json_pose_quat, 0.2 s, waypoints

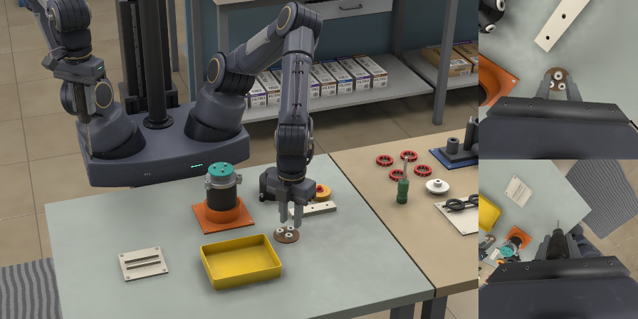R 338 -233 327, 0 0 -100, -67 -74 0, 29. L 533 204 38, 0 0 -100, 80 60 0, 29. Base. Camera 1968 -352 1146, -82 24 -52, 30 95 -2
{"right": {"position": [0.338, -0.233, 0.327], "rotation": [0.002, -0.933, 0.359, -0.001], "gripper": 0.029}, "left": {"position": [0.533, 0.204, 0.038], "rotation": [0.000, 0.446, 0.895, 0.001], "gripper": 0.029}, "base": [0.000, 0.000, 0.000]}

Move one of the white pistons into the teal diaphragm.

{"right": {"gripper": 0.019}, "left": {"position": [0.533, 0.204, 0.025], "rotation": [-0.001, 0.445, 0.895, 0.001]}}
